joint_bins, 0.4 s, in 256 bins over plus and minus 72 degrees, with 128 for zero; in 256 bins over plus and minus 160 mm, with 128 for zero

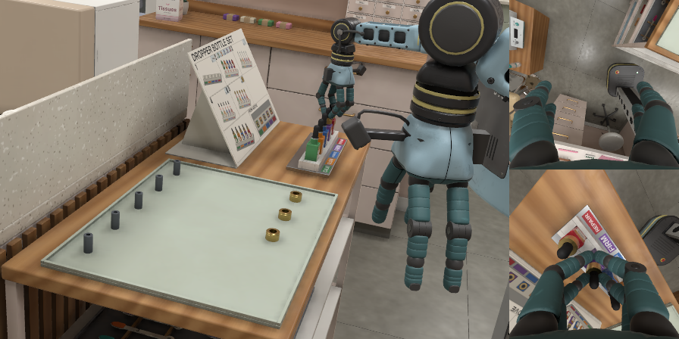R joints 91 115 -96 79 -89 84 22, 215 -693 967, 1 0 -100, -54 84 -1, 0, tips 19 -7 131, 19 7 131, -19 13 131, -19 -13 131. L joints 159 86 -131 112 -75 115 -62, 356 405 1162, 0 0 -100, 0 -100 0, 112, tips 19 66 131, 19 -66 131, -19 -66 131, -19 66 131. Torso joints 729. Base. Camera 585 973 1459, -10 -92 -38, -99 6 10

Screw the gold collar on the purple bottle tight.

128 131 128 136 127 127 225 0 128 128 128 128 128 128 128 128 128 128 130 128 128 128 128 128 128 128 128 255 128 128 128 128 128 128 128 128 128 128 128 128 128 128 128 128
